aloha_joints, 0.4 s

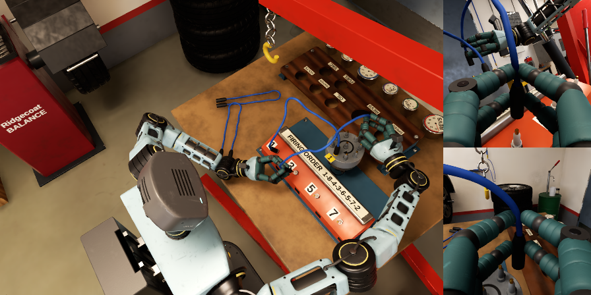R joints 94 18 -117 41 32 57 163, 689 -12 285, 27 96 -1, 96 -27 0, 3, tips 18 -8 132, 19 11 132, -19 14 130, -19 -10 130. L joints 23 59 -71 119 -121 -41 -130, 428 63 163, 60 -71 36, -61 -70 -36, 0, tips 18 6 131, 19 -6 130, -19 -12 130, -19 13 131. Torso joints 659. Base. Camera 81 -326 1215, 19 48 -86, 83 -55 -12
[0.402, 1.036, -1.234, 2.070, -2.118, -0.724, -2.268, 0.00, 0.018, 0.006, 0.131, 0.019, -0.006, 0.130, -0.019, -0.012, 0.130, -0.019, 0.013, 0.131, 1.635, 0.316, -2.050, 0.713, 0.557, 0.988, 2.845, 0.02, 0.018, -0.008, 0.132, 0.019, 0.011, 0.132, -0.019, 0.014, 0.130, -0.019, -0.010, 0.130, 0.659, 0.000, 0.000, 0.000]

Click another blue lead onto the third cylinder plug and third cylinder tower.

[0.402, 1.035, -1.235, 2.069, -2.120, -0.725, -2.268, 0.00, 0.018, -0.028, 0.104, 0.019, 0.037, 0.088, -0.019, 0.033, 0.091, -0.019, -0.033, 0.090, 1.612, 0.324, -2.011, 0.856, 0.573, 0.861, 2.757, 0.00, 0.018, 0.029, 0.103, 0.019, -0.037, 0.086, -0.019, -0.032, 0.091, -0.019, 0.033, 0.090, 0.659, 0.000, 0.000, 0.000]
